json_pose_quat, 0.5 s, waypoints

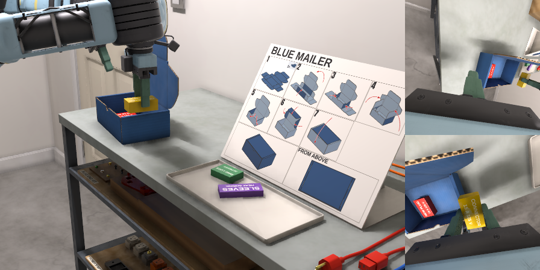R 473 -123 124, 0 -1 -100, -10 -100 1, 41. L 520 227 133, 14 -50 -86, -4 -87 50, 0. Base. Camera -31 -1264 486, 48 81 -35, 86 -51 0
{"right": {"position": [0.473, -0.123, 0.124], "rotation": [0.003, 0.999, -0.050, -0.001], "gripper": 0.041}, "left": {"position": [0.520, 0.227, 0.133], "rotation": [0.258, 0.964, -0.004, 0.071], "gripper": 0.000}, "base": [0.000, 0.000, 0.000]}

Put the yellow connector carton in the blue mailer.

{"right": {"position": [0.486, -0.032, 0.080], "rotation": [0.000, 0.999, -0.033, 0.001], "gripper": 0.035}, "left": {"rotation": [0.258, 0.963, -0.004, 0.072]}}
